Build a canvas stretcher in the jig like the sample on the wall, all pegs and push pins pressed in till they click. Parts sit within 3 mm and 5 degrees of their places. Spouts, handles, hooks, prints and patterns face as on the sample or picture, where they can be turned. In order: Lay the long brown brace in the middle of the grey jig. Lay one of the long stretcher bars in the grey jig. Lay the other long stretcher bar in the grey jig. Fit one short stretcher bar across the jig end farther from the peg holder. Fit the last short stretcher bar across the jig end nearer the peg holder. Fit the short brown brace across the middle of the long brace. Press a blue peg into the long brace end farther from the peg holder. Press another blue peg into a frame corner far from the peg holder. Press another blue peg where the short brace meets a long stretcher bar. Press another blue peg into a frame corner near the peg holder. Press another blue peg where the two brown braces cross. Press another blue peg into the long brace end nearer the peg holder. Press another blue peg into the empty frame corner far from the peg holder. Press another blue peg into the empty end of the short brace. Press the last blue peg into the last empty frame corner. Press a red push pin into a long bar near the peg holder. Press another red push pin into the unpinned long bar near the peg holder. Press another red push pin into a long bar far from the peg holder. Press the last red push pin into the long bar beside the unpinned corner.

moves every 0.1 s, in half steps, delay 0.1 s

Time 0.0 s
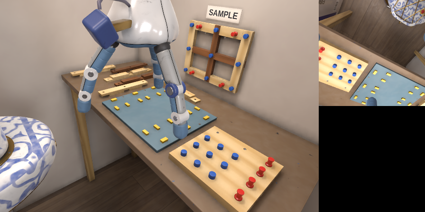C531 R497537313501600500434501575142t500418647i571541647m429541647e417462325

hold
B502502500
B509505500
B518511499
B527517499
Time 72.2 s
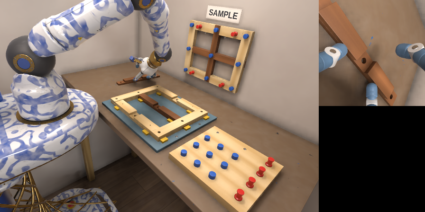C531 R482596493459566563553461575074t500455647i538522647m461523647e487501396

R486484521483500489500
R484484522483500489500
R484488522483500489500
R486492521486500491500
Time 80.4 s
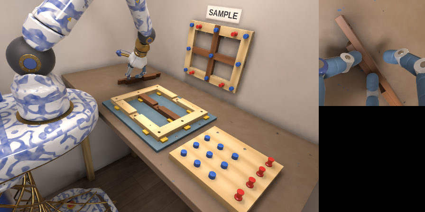C531 R473595484472588538547477586033t500475646i523513647m480513645e467483407

R503506493484500491500m495500502
R505506493486500491500t500501500m495501502
R505508493486500491500
R503508493484500491500m495502502
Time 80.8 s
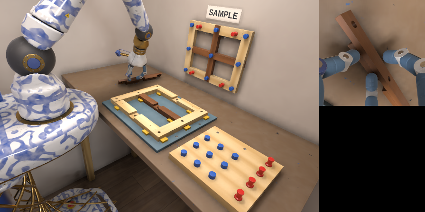C531 R474596482479593529545483588035t500473647i523513647m479511646e461481412

R504500491482500490500m496502502
R506490491481500488500
R501480496476498484500m500501500
R500474502474498485500m503500499
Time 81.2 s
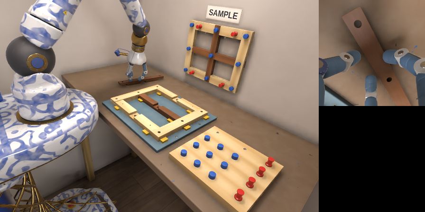C531 R475596480487598517544491589038t500474647i523513647m474513648e455479417

R499480504483500489500
Rm503499499
R500498498498500498500
hold
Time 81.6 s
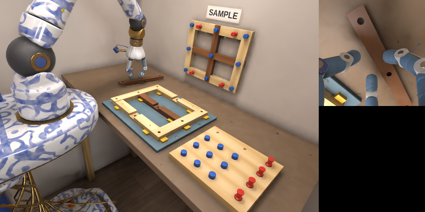C531 R475592480493599507544497590036t500474647i523513647m477513647e449479421

R500500500
R500502500t500497500i502501500m498502500
R497506507497504496500t500492500i507504500m493504500
R494510511494506491500
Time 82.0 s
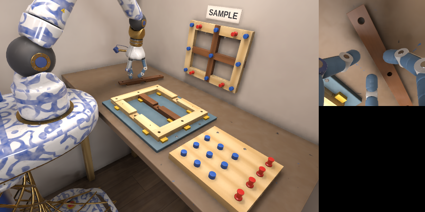C531 R475593480493600506544498590039t500472647i524513647m476514647e449479421

R496514511492506489500
R497516507492506489500
hold
R498504502498502498500
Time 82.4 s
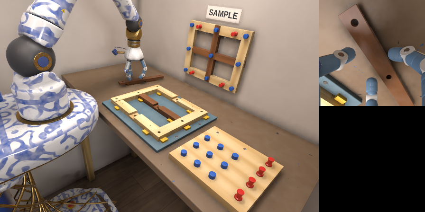C531 R474596482500600501548499588051t500466647i529517647m471517647e446480426

hold
hold
R500514500
R502528500
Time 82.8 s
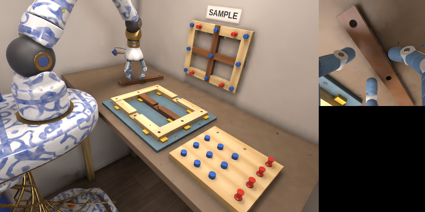C531 R474596482500600500548500588052t500466647i529517647m471517647e446481426

R502530500
R502522500
R500510498
R500504498
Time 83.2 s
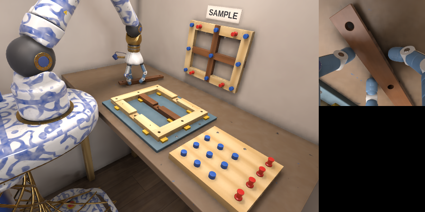C531 R475601482500600500548500588052t500466647i529517647m471517647e447483429

hold
R500500500
Rt500503500i497499500m503498500
Rt500508500i493496500m508496500
Rt500512500i490494500m511494500
Rt500504500i497498500m502499500
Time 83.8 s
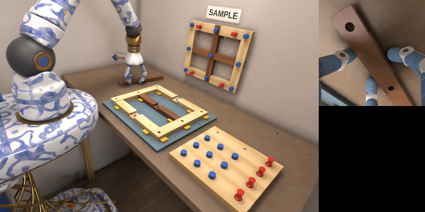C531 R475602482500600500548500588045t500470647i527516647m473515647e447484429

Rt500504498i493496497m507497497
Rt500507496i487492493m512494494
Rt500510495i484491492m514493493
Ri484491493m512496495
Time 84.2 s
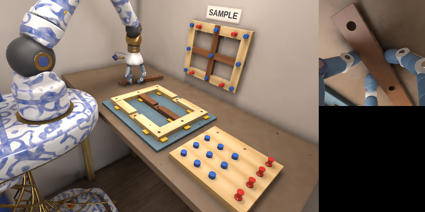C531 R475602482500600500548500588033t500476646i524514646m479510645e447484429

Rt500509497i483489492m510500497
Rt500507498i485489493m509503498
Rm510503498
R500496500m510503498
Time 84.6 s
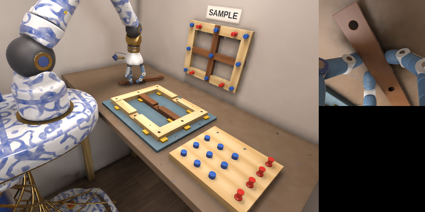C531 R475602482500600500548500588029t500479644i523514646m482506644e447484429

R500478500500500498500
R500460500501500496500i484488493m510504498
R500450498503500493500
R500452498505500493500
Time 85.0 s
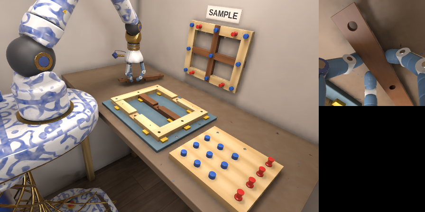C531 R475598482501600500548499588029t500479644i524514647m483508645e446481427

R500468500i482490493m509496495
hold
hold
hold
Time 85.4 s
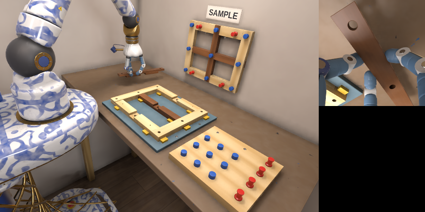C531 R475591482505600503548496588027t500480644i524514647m484505644e443478424

R506496478i484489492m509501497
R513494454500498500500
R523492426502496502500
R528496408502492502500
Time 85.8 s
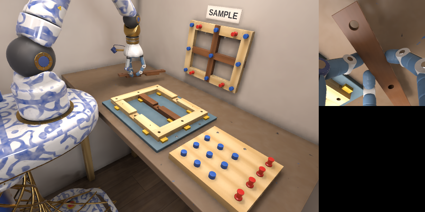C531 R476591478504600503548496588027t500480644i524514647m484504643e443476421

R532498397502490502500t500506497i484488492m509503497
R533498393502490502500
R535498391502490502500
R533498391502488502500
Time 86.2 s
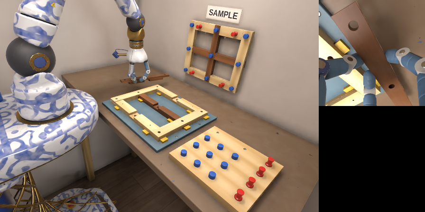C531 R483590457503600505542494591027t500480644i525514647m484505643e444471409

R533496393503488504500
R533496393503488504500
R535498393502490502500
R533498393502490502500
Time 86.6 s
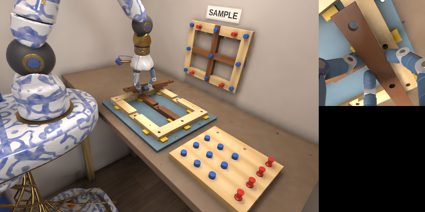C531 R490590435501600508534492594027t500480644i525514647m485505643e445467397

R533500395502492502500t500505498i484487492m509503498
R531502404502494502500
R524510428500496500500
R514518450
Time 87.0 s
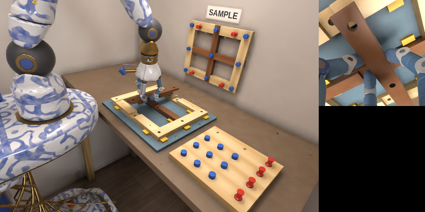C531 R496590413499599511529490595027t500480644i525513647m485506644e446466388

R507514476i482491492m508499496
hold
hold
hold
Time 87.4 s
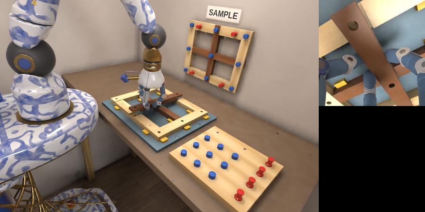C531 R499592406499599510528490596026t500480644i525514647m485504643e449467386

R501510504503500495500
R503522504507498493500i484489492m508502497
R503524504
R500522500504500497500
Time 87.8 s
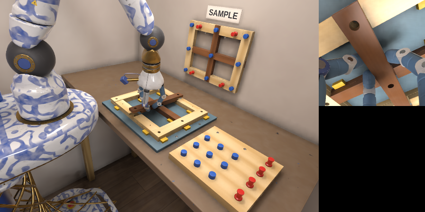C531 R499594407502599512527488595026t500481644i524514647m485504643e450468386

R500518500
R500516500
R500510500
Ri484488492m508503497
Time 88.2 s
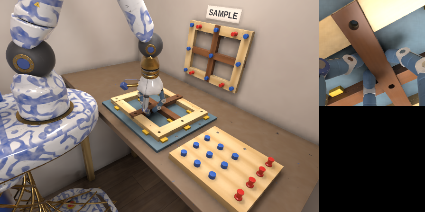C531 R499599407503599513527486595026t500481644i525514647m485504643e454469386

hold
R500500500
Rt500504499i488491495m505501499
R500500502496500503500t500501500i496497499m502501500
R500500502495500507500t500499500i500501500m499500500
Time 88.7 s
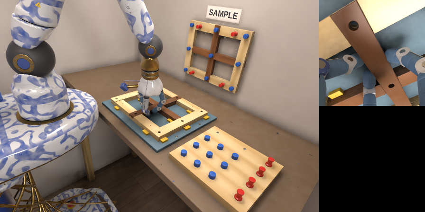C531 R499599407503599513527486595026t500481644i525514647m485504643e454469386

R500498500493500507500t500499500i501501500m499501500
R502498500493500507500t500498500i501501500m498502500
R500498500493498507500t500497500i501500500m498502500
R500496500493500507500t500496500i503501499m497502500
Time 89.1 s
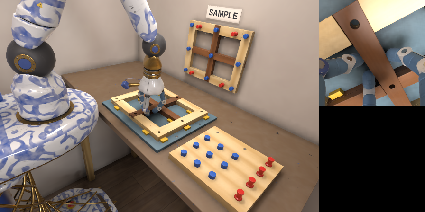C531 R499599407498600509528492596030t500479644i527516647m483505643e455470388

R500494498
R500494500i501501500m496503501
Rt500497501i498499500m494506502
Rt500496502m494507503
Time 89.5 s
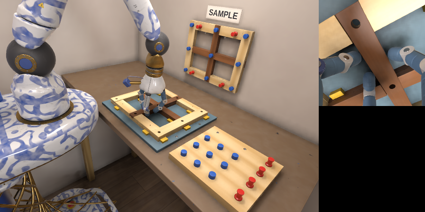C531 R499598407495600506528495596037t500475644i529516647m480507643e455471389

Rt500495502
Rm497504502
R500496500
R500476500
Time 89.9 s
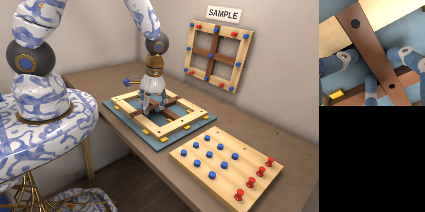C531 R499598407495600506528495596044t500470646i527516647m475513646e455470389

R500456500m498502500
R500446500m499501500
R500452500
R500470500
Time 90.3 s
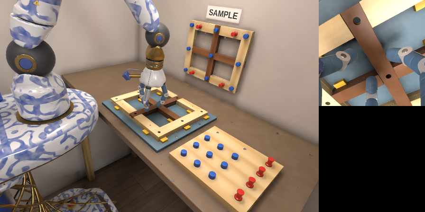C531 R499591407495600507528495596045t500470646i527515647m473515647e450468388

R500488500
hold
hold
hold
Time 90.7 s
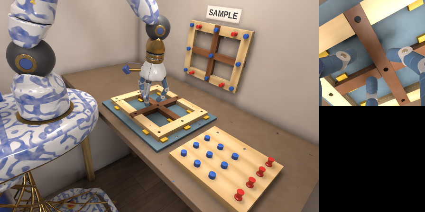C531 R499587407495600506528495596045t500470646i527515647m473515647e447466387

B500495500
B500485500
B500474501
B500464501
B500456501
